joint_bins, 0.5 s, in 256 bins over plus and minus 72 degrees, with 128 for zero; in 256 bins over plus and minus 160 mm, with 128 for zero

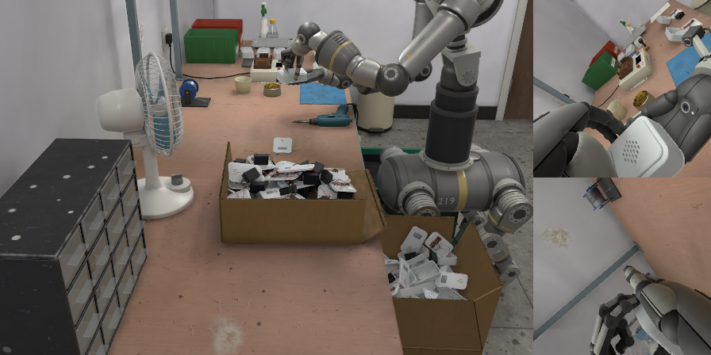R joints 9 -6 -14 96 -20 13 -172, 600 -34 959, 55 24 80, 79 15 -59, 24, tips 47 87 62, 23 120 82, 3 127 87, -15 120 83, -34 103 72. L joints 55 21 -43 93 61 -69 -30, 610 -14 923, 13 -10 -99, -29 95 -14, 49, tips 12 -5 104, 20 -67 105, 6 -67 104, -8 -36 47, -19 -35 43. Torso joints 236. Camera 791 1845 1533, -4 -88 -48, -100 5 -1

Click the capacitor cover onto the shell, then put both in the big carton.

128 128 128 128 128 128 128 66 128 128 128 128 128 128 128 130 126 128 130 127 129 127 128 127 129 128 130 127 128 129 109 128 128 128 128 128 128 128 128 128 128 128 128 128 128 128 128
